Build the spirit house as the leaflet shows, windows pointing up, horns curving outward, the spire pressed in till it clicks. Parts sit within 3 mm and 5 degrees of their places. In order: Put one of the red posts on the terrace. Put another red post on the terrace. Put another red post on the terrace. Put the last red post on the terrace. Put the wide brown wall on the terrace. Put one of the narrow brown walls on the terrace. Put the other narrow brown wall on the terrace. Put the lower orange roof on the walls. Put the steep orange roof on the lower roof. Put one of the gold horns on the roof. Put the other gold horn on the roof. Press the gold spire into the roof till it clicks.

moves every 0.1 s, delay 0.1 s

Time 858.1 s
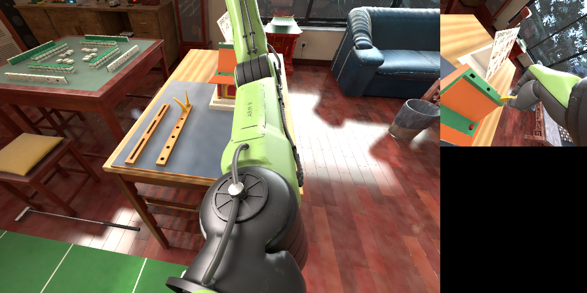C546 R525550434534594501518493598000t516537624i516555626m506544568r490542560e519554358 E430546

R498505503498501498500
R497504503499501498500
hold
R497500503
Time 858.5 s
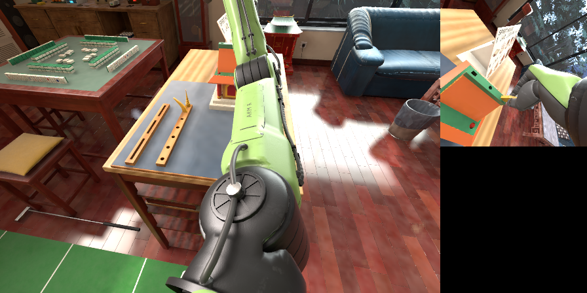C546 R525552434536593499519494598000t515537624i516555626m506544568r490542560e519554358 E430546

hold
hold
R498500503500500499500
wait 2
Rt501504499i501496498
Rt500501500i500499500
Rt500499500i500501500
Rt500498500i500502500
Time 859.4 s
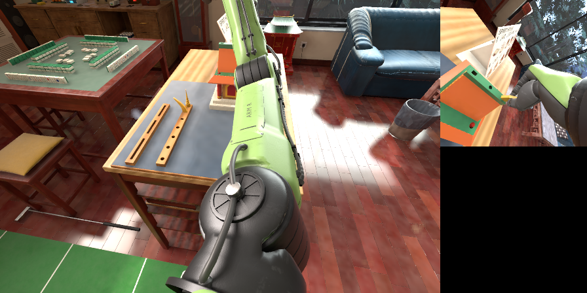C546 R525552434537593498519494598000t515536625i516556626m506544568r490542560e519554358 E430546

Rt500496500i500503500
R497499503500500500500t500496500i499504500
Rt500495500i499507500m500500502r500499503
Rt500497500m500501503r500499505
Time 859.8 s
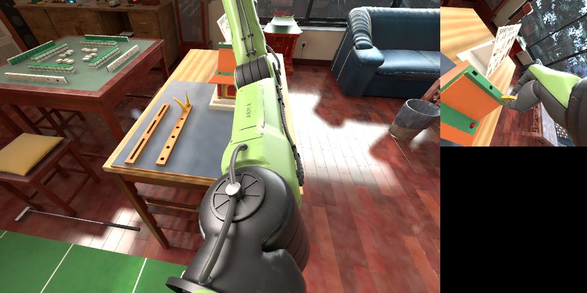C546 R525552434537593498519494598004t515532625i516559626m506544568r490542560e519554358 E430546

Rm500501503r500499505
Rm500500502r500499503
Rm500500502r500499502
Rm500500502
Rm500500502
hold
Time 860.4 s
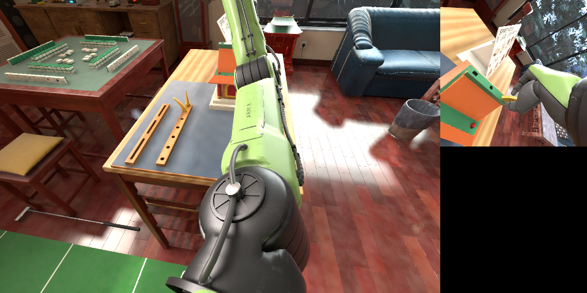C546 R525552434537593498519494598009t515530625i515564626m506544574r490540566e519554358 E430546

Rm500499501
Rm500499501
hold
R498497503
R498492503e503490500
R498485503e503482500
R498478503e503477500
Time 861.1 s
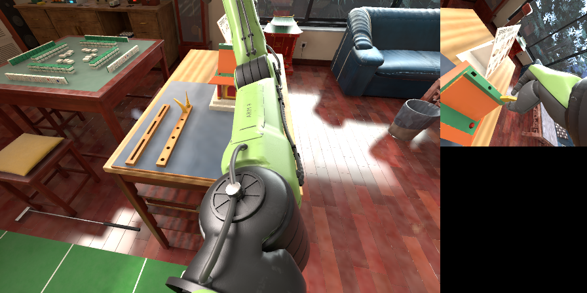C546 R525552434537593498519494598009t515530625i515564626m506543574r490540566e519554358 E430546

R498473503e504475499
R497470504e504474499
R497472504e504474499
R497474504e504475499
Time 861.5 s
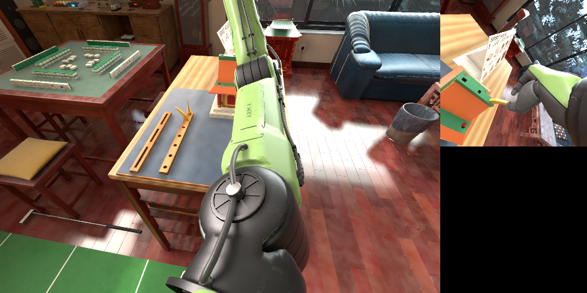C546 R525551434537593500519493598009t515530625i515564626m506543574r490540566e519555358 E430546

R497477504e503475500
R497475504e504475499
R497476504e503475500
R497475504e504475499
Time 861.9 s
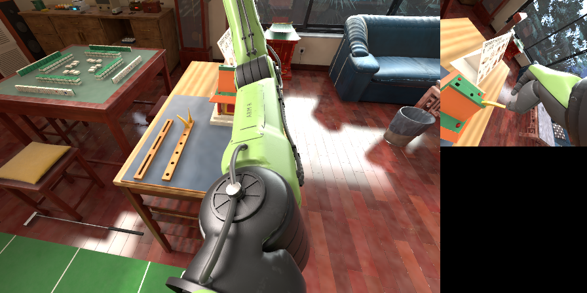C546 R525551434537593500519493598009t515530625i515564626m506543574r490540566e519556358 E430546

R497476505e503475500
R497480505e503475500
R497486504e503481500
hold
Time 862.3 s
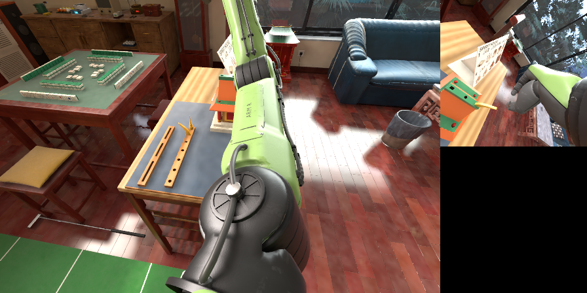C546 R525552434537593499519494598009t515530625i515564626m506543574r490540566e519556358 E430546

hold
hold
hold
R497498503t500501500i500499500
R489503502
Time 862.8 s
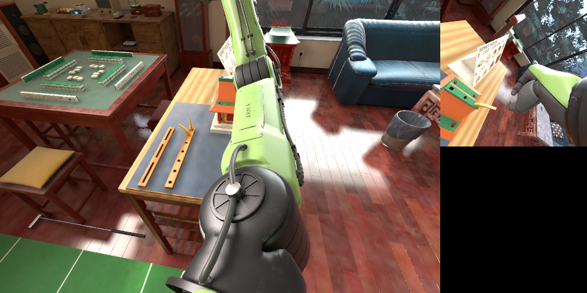C546 R524552434537593498519494598009t515530625i515564626m506543574r490540566e519555358 E430546

R478510502499501499500
R463518500499502497500
R452526498499503497500
R445533495499502498500
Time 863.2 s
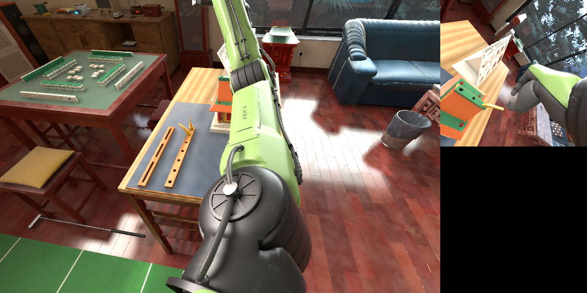C546 R517557433539592497520494598007t515531625i515563626m506543574r490540566e515558358 E430546

R443538491499501499500
R444540489500501499500
R446542487
R447544485500500501500
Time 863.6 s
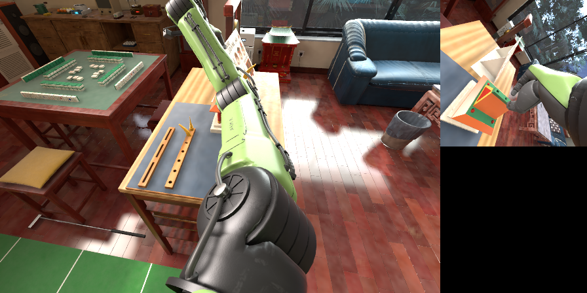C546 R495574427541591496522494597007t515531625i515563626m506543574r490540566e508569357 E430546

R447546484500499502500
R449547482500499503500
R452549480500499503500
R457552479499500503500
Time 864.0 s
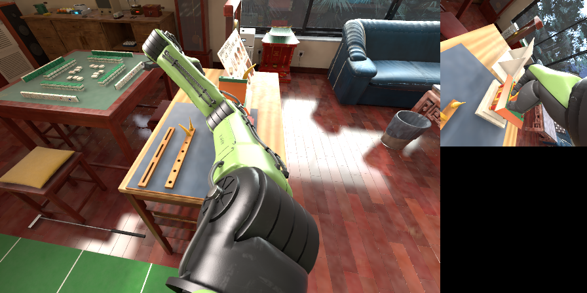C546 R474597416538592498521494597007t515531625i515563626m506543574r490540566e501586352 E430546

R463554480498500503500
R471555487498500502500
R479553494498500502500
R485546500
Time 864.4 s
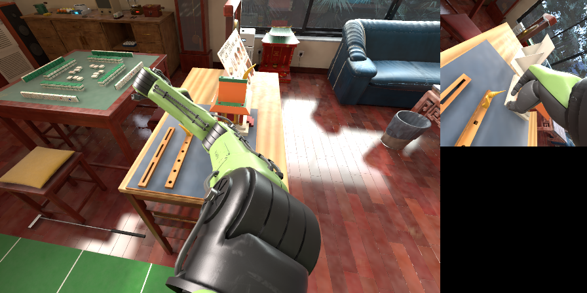C546 R464617408535594496521496598007t515531625i515563626m506543574r490540566e499596347 E430546

R488536502
R490526503
R490520503500499500500
R490512503
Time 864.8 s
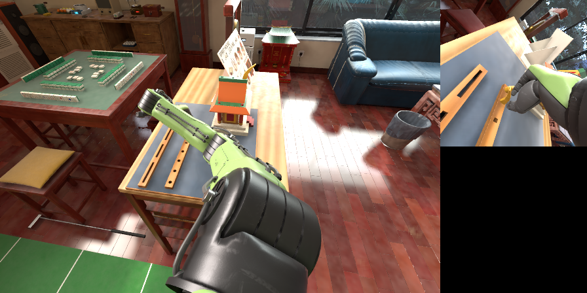C546 R463633407533594495521498598007t515531625i515563626m506543574r490540566e499601344 E430546

hold
hold
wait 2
Rt500505500i501493500
hold
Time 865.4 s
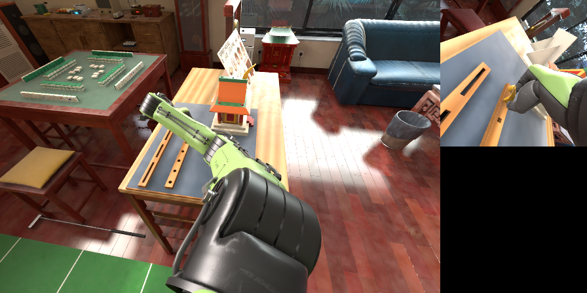C546 R463635407533594495520498598006t515532625i515562626m506543574r490540566e500602343 E430546

Rt500505500i501492500
Rt500505500i501492499
Rt500505500
R490503503t500503499
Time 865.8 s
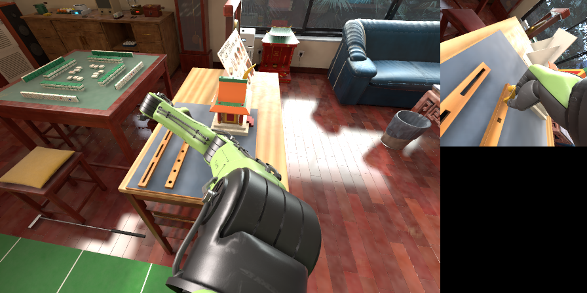C546 R463635407533594495520498598000t515536625i516555626m506543574r490540566e500602343 E430546

Rt501506497i501493497m500500498r500501498
Rm500500497r500500497
Ri501494498m500500497r500500497
Rm500500497r500500497
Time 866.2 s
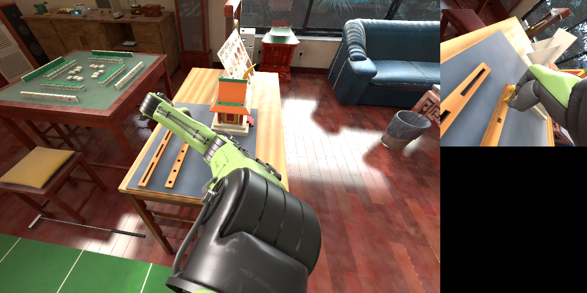C546 R463635407533594495520498598000t515536624i516554626m506543571r490540563e500602343 E430546

R490498503
R490490503m500500497r500501498
R491479504501501499500
R494469504500501498500
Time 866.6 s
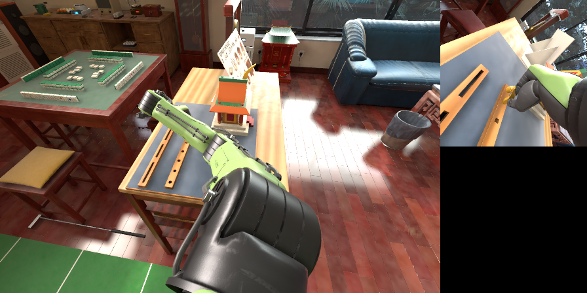C546 R463630407533594496521497598000t515536624i517554626m506544568r490541561e499600344 E430546

R498459507500501497500
R505452512500501496500
R510449519501501496500
R514448525501501497500
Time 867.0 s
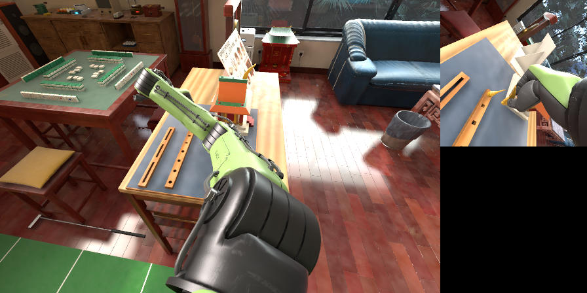C546 R467613410537593495521496598000t515536624i517554626m506543568r490541561e499594348 E430546

R520448529500501497500
R527448530499501497500
R531451532499501499500
R532456535499500501500
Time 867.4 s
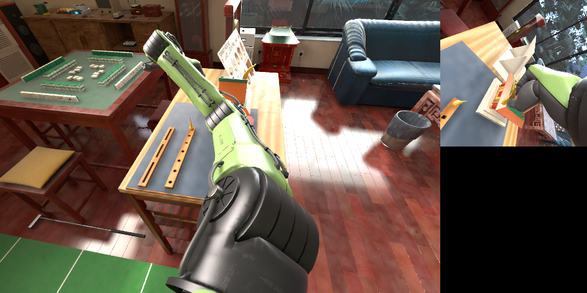C546 R482588422539592494523496597000t515536624i517554626m506543568r490541561e503578355 E430546

R529463535500499502500
R524473532502498503500
R519482528502498503500
R515489524501498502500
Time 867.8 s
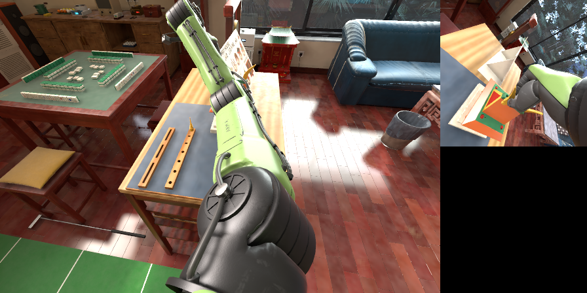C546 R494577433535593496521497598000t515536624i517554626m506543568r490541561e505569357 E430546

R509496521501499501500
R502504515
R497506510
R495503507
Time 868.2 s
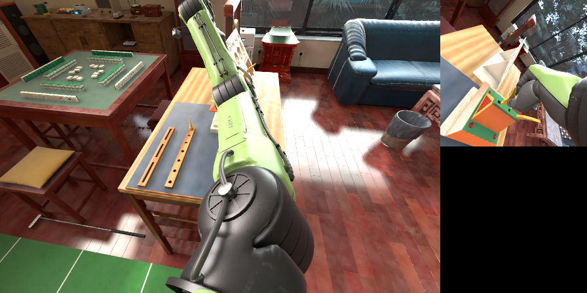C546 R499577438534594497520496598000t515536624i517554626m506543568r490541561e506565358 E430546

hold
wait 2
R495499505
hold
hold
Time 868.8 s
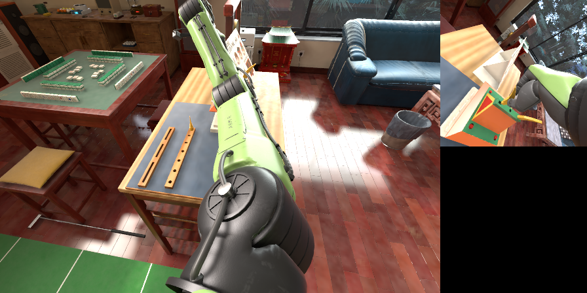C546 R499578438534594497520496598000t515536624i517554626m506543568r490541561e506566358 E430546

hold
R496498505499500500500
R496499505500500500500
R494500505502501498500
R493501505504502496500
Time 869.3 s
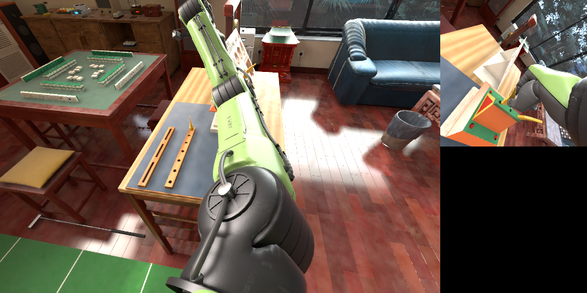C546 R499578438534594497520496598000t515536624i517554626m506543568r490541561e506566358 E430546

R494501505504502497500
R494501506502501498500
R494502506
R494503506500500499500
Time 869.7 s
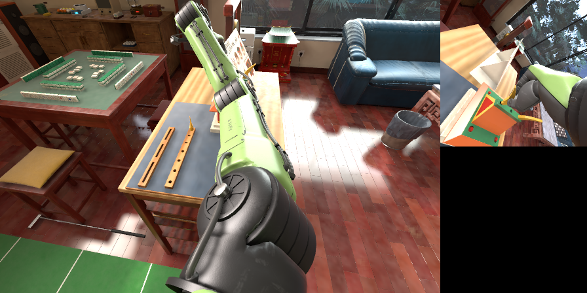C546 R499579438538593501521490597000t515536624i517554626m506543568r490541561e507568358 E430546

R494503506
R495503506500500499500
hold
R495499505
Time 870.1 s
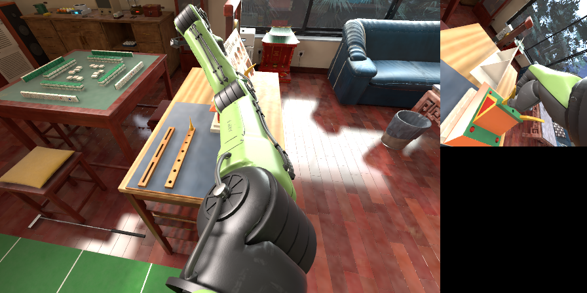C546 R499581438539592501521490597000t515536624i517554626m506543568r490541561e507569357 E430546

hold
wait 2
R495501505500501498500
R495504505500501497500
R496505505
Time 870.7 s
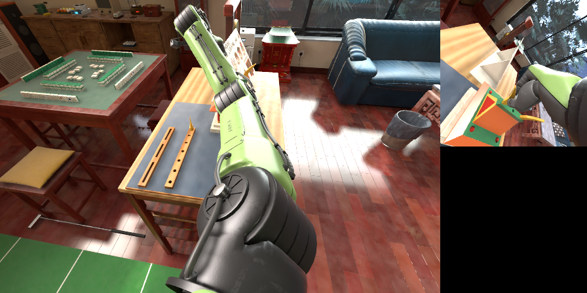C546 R499581438539592501521490597000t515536624i517554626m506543568r490541561e508569357 E430546

R496504506500500498500
R495502506
Rt501504499i501493498r500500499
hold
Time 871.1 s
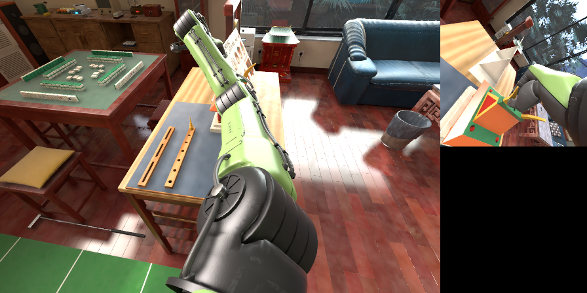C546 R499582438542591501521489597000t515537624i517554626m506543568r490541561e508570357 E430546

hold
hold
Rt500502500i500497499
Rt500501500i500501500
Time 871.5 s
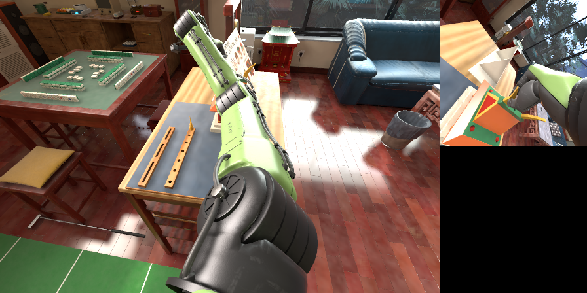C546 R499583438542591501521489597000t515536624i517554626m506543568r490541560e508570357 E430546

Rt500499500i500502500
Rt500497500i500503500
R495499506t500496500i500503500
Rt500493500i499509500m500500502r500500502
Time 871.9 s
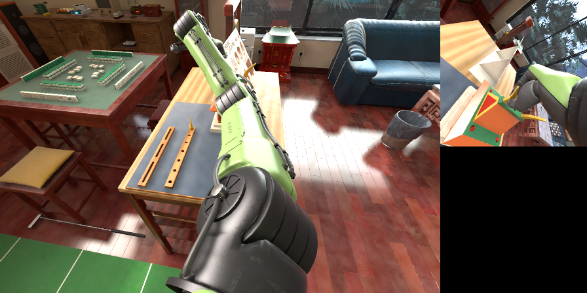C546 R499583438542591501521489597001t515534624i516556626m506543568r490541560e508570357 E430546

Rt500496500i499507500m500499503r500499504
Rt500499500i499505499m500500505r500499505
Ri499501499m500499503
Rm500500502r500500502
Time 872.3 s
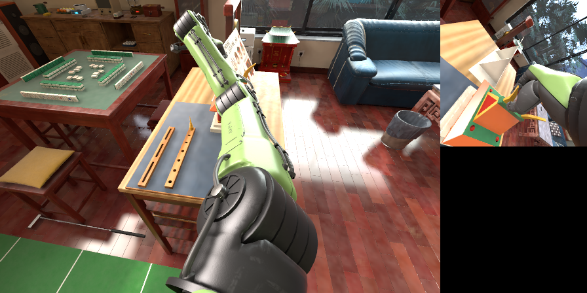C546 R499583438542591501521489597009t515529624i516563626m507543571r490540563e508570357 E430546

R494492506500500500500m500501502r500500501
R495480505501499501500r500500501
R496472505502498502500
R496470504502497503500
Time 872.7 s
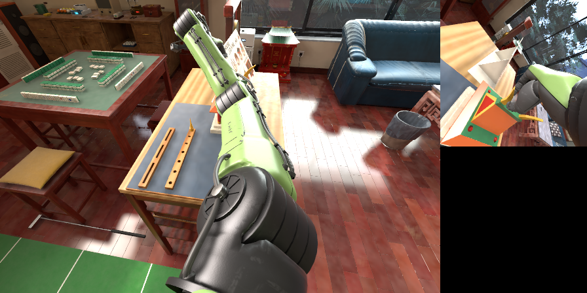C546 R499581438541591502521489597008t515530624i515564625m507544574r490540565e508570357 E430546

R496477504502497502500
R496488505
hold
hold
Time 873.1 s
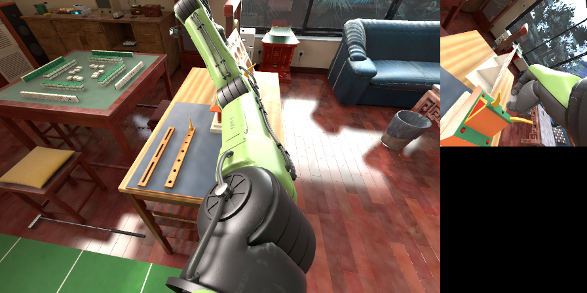C546 R499571438538592506517487598008t515530624i515564625m507544574r490540566e509566358 E430546

hold
Rt500499500i500502501
Rt500490502i500512503m499500512
Rt500475502i503527502m498510532
Rt500464500i507535499m498538547
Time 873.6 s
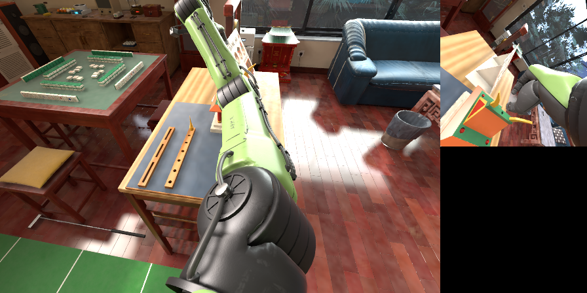C546 R500571438538592506517487598025t515520626i515577628m506544589r490540566e509566358 E430546

Rt500468496i507528496m498557537
Rt500480496i506516496m502550517
Rm502529502
hold
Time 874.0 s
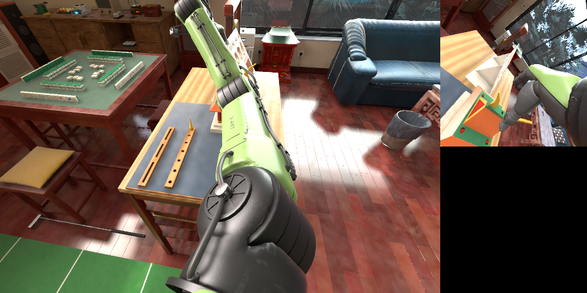C546 R500571438538592506517487598096t515489623i523601626m505600626r490540566e509566358 E430546

hold
hold
hold
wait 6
R491494499500502501500t500508502i500499500m500496501
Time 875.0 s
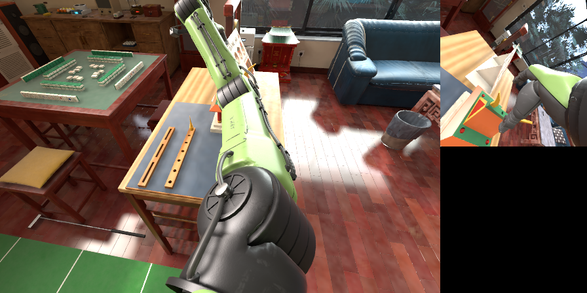C546 R500571438538592506517487598096t515488623i523602626m506606625r490540566e509566358 E430546

R486491492499504503500t500517502i500491500m500487501
R479494483498506505500t500516501m500488500
R472499478498508506500t500511500i500494499m500489500
R467505481499507507500t500509500i500493499m500489500
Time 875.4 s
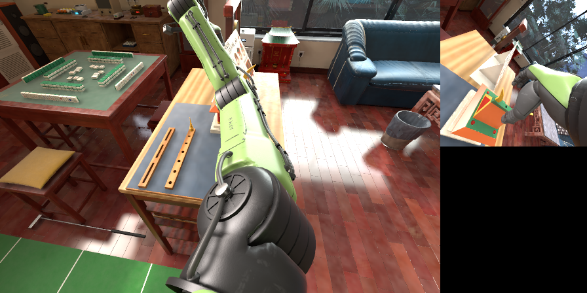C546 R494570431534594502525489596074t515504625i523592626m506594626r490540566e508567358 E430546

R462510488501505507500t500512500i500491500m500488500
R457521492502505508500t500512500i501490500m500488500
R453531493502505508500t500510500i501489500m500488500
R456542493499506507500t500509500i500489500m500488500
